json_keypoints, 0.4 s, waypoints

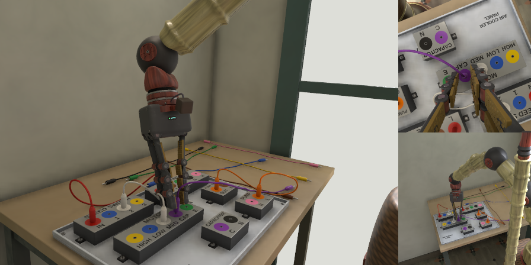R 485 370 68, -31 6 -95, 20 98 0, 22. Camera 107 736 316, 65 -73 -22, -74 -67 6
{"arm": {"points": [521.8, 362.2, 182.1, 480.2, 349.4, 68.3, 488.8, 390.6, 68.3]}}

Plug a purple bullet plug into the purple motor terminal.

{"arm": {"points": [538.3, 359.1, 184.2, 496.7, 346.2, 70.4, 505.4, 387.4, 70.3]}}
